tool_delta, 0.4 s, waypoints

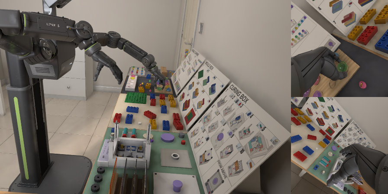R -131 270 849, 0 100 0, 100 0 -2, 81, tips 13 -10 103, 18 89 104, 3 90 105, -11 90 102, -24 88 86. L 134 486 1437, 0 100 0, -97 0 25, 19, tips 13 -17 105, 13 -60 105, 5 -37 55, -8 -34 51, -17 -33 46. Base. Camera 515, 3 36 93, 100 -8 0

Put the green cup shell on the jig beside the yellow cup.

R501500500500500500500 L499503477500500500485t500491499i501507498m500500499r500500498l500500499 B500500500
